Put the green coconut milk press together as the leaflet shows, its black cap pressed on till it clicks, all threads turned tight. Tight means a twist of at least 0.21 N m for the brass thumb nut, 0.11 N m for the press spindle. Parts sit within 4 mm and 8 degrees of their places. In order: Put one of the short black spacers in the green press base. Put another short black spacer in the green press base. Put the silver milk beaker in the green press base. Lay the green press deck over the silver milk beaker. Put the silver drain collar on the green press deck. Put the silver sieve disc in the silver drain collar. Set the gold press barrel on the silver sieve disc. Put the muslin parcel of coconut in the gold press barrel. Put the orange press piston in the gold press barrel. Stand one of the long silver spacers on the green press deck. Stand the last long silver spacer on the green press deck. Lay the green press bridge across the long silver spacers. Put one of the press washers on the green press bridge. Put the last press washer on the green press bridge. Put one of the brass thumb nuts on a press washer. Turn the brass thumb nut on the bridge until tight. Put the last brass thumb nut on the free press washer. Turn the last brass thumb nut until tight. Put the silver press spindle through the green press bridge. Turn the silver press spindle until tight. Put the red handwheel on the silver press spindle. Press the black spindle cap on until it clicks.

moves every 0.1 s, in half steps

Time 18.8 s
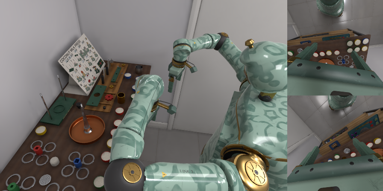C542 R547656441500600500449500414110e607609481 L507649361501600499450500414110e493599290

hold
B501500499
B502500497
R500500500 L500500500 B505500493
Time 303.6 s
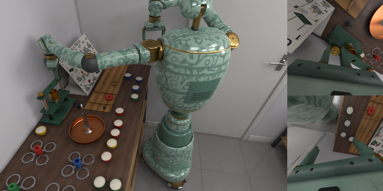C542 R519633521501600500403501474110e585577550 L378671473499600501510501400029e442621436

L502498501500608500500
L502498501500608500500e499512502
L502498501502610501500
L502498501502610501500
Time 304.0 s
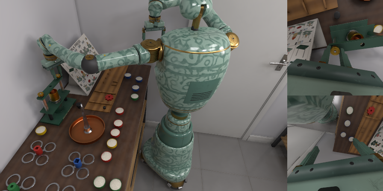C542 R519633521501600500403501474110e585577550 L378671473500600502443501418029e442623437

L502498501500608500500
Re498500499 L502498501500608500500e495510509
L502498501500608500500
L502498501500608500500
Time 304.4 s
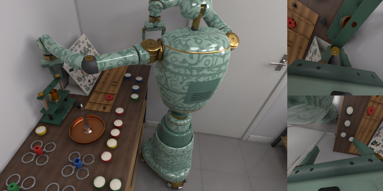C542 R519633521501600500403501474110e585577550 L379671473502600502400502493029e441624438

L503498500500610500500
L503498500500610500500e498508509
L503498500500602500500
L501498498501564498500
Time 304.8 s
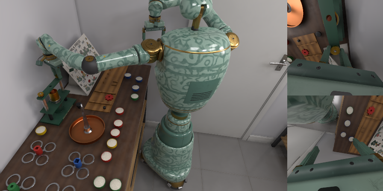C542 R519633521501600500403501474110e585577550 L379671473503600500422502562029e441626439

L501500498501524498500
L501500498500504500500
hold
L501500498500500500510
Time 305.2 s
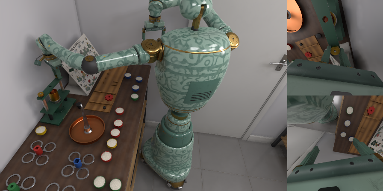C542 R519633521501600500403501474110e585577550 L379671473503600501425502566028e441626439

hold
hold
hold
L502498501500492500500
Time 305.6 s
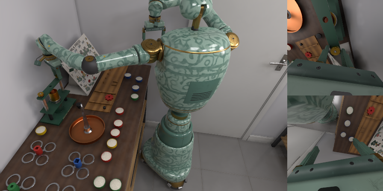C542 R519633521501600500403501474110e585577550 L379671473503600501424502566038e441626439

L502498501500456500500
L500498500500418500500
L500498500498398499500e504498498
L500500500498394499500
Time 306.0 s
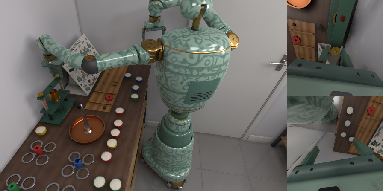C542 R519633521501600500403501474110e585577550 L379671473502600502401502512038e441625439

L499500502500392500500
L500500500500394500500
L501498498500394500500e503496492
L501498498500400500500
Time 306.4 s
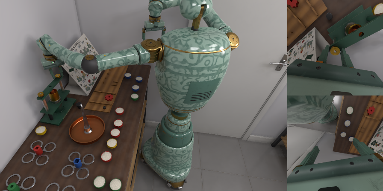C542 R519633521501600500403501474110e585577550 L378671473500600502421502438038e441623437

L500498500500436500500
hold
hold
hold
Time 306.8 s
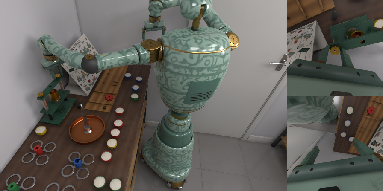C542 R519633521501600500403501474110e585577550 L378671473500600502434501425038e442623437

L502498501500540500479
L502498501500572500500
L503500500500554500500
L503500500500522500500
